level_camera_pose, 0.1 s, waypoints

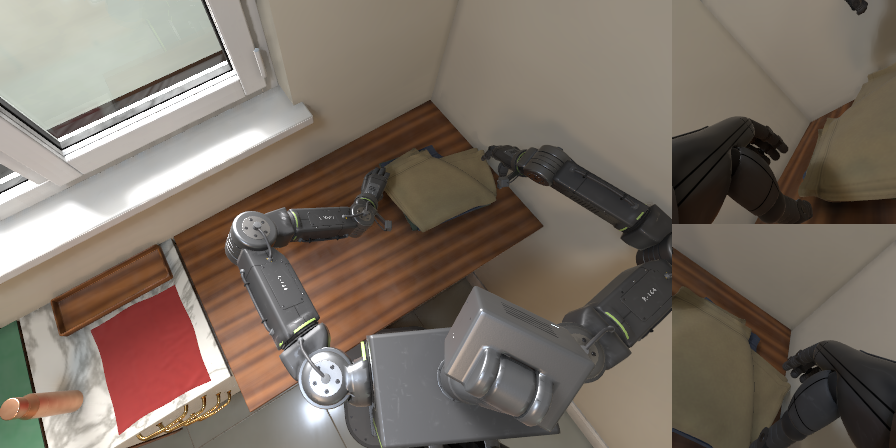R 386 867 496, 0 100 0, -27 0 96, 79, tips 12 -6 104, 18 85 105, 3 85 105, -11 86 102, -23 84 88. L 89 950 499, 20 87 45, -32 49 -81, 56, tips 13 -6 104, 18 -75 106, 3 -74 105, -11 -75 102, -23 -76 91. Base. Camera 1068, -5 93 37, 100 5 0
R597717374500600500473500596079t500500500i500500500m500500500r500500500l500500500 L522737375520587545468549419056t500500500i500500500m500500500r500500500l500500500 B500500500

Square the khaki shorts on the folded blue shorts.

R597717374500600500474500596079i500499500r500499500l500501500 L517747383532578553462562432053t500499500i500501500m500502500r500502500l500501500
